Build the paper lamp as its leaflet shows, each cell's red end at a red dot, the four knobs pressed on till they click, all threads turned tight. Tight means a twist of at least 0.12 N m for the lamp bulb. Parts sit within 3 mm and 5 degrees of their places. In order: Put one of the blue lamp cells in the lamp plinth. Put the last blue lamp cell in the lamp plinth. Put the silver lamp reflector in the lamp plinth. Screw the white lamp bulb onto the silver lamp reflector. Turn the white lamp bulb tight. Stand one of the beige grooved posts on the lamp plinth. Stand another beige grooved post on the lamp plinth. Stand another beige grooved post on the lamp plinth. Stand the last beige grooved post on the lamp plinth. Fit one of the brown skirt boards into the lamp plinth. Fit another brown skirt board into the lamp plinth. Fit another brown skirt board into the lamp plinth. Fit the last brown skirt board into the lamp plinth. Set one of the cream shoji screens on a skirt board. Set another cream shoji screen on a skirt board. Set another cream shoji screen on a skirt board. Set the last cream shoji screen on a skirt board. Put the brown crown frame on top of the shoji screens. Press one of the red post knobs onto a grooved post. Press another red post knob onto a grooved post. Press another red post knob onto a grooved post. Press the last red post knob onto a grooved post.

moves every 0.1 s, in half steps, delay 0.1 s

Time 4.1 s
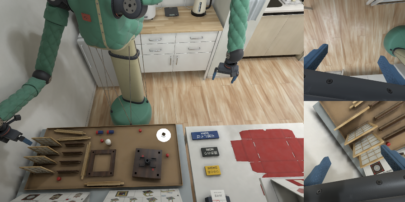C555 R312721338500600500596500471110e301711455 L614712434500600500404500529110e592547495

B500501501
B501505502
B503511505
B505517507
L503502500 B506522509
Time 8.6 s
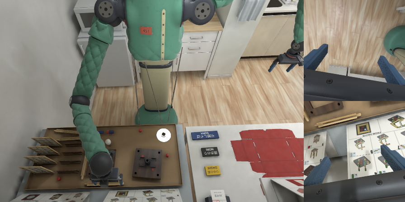C555 R443720284490598483599511501110e380702395 L713712452500600500400500502110e676547505

R489518538491494505500e437466514
R485524546493494504500e434464517
R484530553494494503500e433462521
R482536560497494500500e434460526
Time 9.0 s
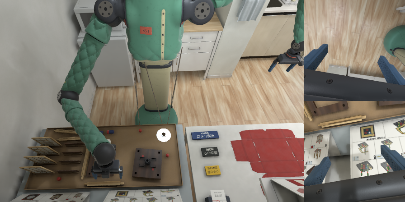C555 R441725292486596475599515504110e364694401 L713712452500600500400500502110e677548505

R479540568499494499500e434458528
R476544577501494499500e434456531
R472546585503496497500e435456533
R471548592506496497500e438454536
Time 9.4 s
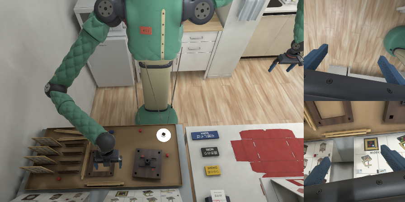C555 R437735307487596474598515508110e349684409 L713712452500600500400500502110e677548505

R468550598507498496500e442454537
R466548602510500493500e443452539
R464546606512500495500e447456540
R464542606512502495500e452456539
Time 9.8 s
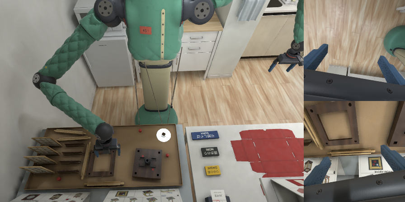C555 R429747332491598480599512510110e335674419 L713712452500600500400500502110e677548505

R466536602513504493500e456456538
R469532602513504493500e462460538
R472528596513504493500e466464537
R472524594513506493500e469464534
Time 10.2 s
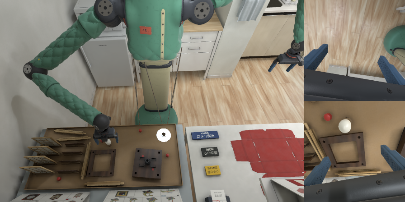C555 R423755354495599489599506508110e326664428 L713712452500600500400500502110e677548505

R475518585512506495500e472468531
R477514578509506495500e478472529
R480510567509504495500e482476525
R486506556509504495500e487480518
